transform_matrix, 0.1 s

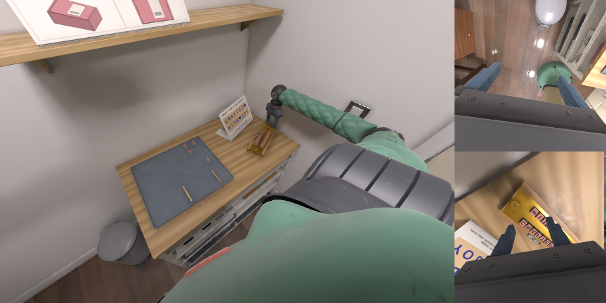R 575 -783 120, 0 -1 -100, -98 20 0, 60. L 522 505 285, 0 0 -100, 0 -100 0, 110. Base. Head -38 49. Camera 118 -49 782, 51 -40 -76, -62 -78 0
right matrix: -0.199 -0.980 0.004 0.575 -0.980 0.199 -0.005 -0.783 0.004 -0.005 -1.000 0.120; gripper: 0.060
left matrix: 1.000 0.001 -0.002 0.522 0.001 -1.000 0.001 0.505 -0.002 -0.001 -1.000 0.285; gripper: 0.110
base: 0.000 0.000 0.000
head: -0.672 0.862

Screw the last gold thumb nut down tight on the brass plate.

right matrix: 0.155 -0.988 0.000 0.557 -0.988 -0.155 -0.001 -0.763 0.001 0.000 -1.000 0.138
left matrix: 1.000 0.001 -0.003 0.522 0.001 -1.000 0.002 0.505 -0.003 -0.002 -1.000 0.285
head: -0.670 0.862
